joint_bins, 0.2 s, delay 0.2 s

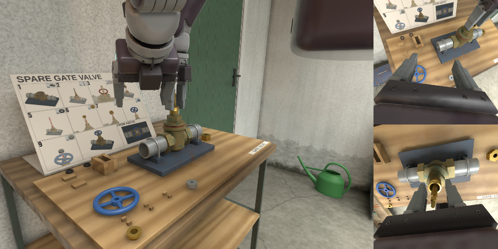R joints -23 50 25 72 4 32 -162, 486 3 179, 0 4 -100, 3 -100 -4, 42. L joints 28 23 48 118 128 50 -10, 389 209 234, 60 -37 -71, -52 -85 0, 78. Torso joints 878. Base. Camera 46 492 297, 60 -75 -26, -78 -63 2

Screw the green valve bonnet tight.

128 128 128 128 129 127 130 43 128 128 128 128 128 128 128 212 128 128 128 128
